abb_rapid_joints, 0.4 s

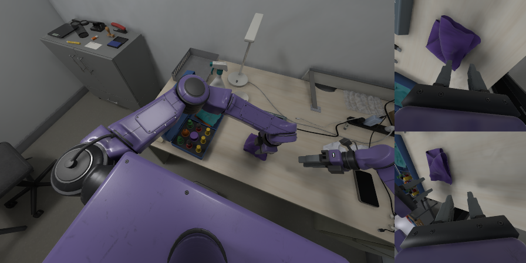R joints 45 78 121 97 90 87 -22, 449 -339 119, -6 56 -83, 8 -82 -56, 34. L joints 91 -12 69 71 67 83 -9, 445 -146 90, 11 2 -99, -93 -36 -11, 39. Torso joints 750. Base. Head 25 62. Camera 108 27 697, 43 20 -88, 42 -91 0
T_ROB_R: MoveAbsJ [45.2,78.1,120.8,96.8,89.6,87.4,-22.5], vmax, fine, tool0;
T_ROB_R: g_MoveTo 34.3;
T_ROB_L: MoveAbsJ [90.7,-12.1,68.7,71.1,67.3,83.3,-8.8], vmax, fine, tool0;
T_ROB_L: g_MoveTo 38.8;
Set_torso [749.9];
Set_base [0.0,0.0,0.0];
Set_head [24.9,62.0];

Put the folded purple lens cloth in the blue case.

T_ROB_L: MoveAbsJ [89.6,-10.1,72.0,67.5,70.9,87.2,0.5], vmax, fine, tool0;
T_ROB_L: g_MoveTo 43.4;
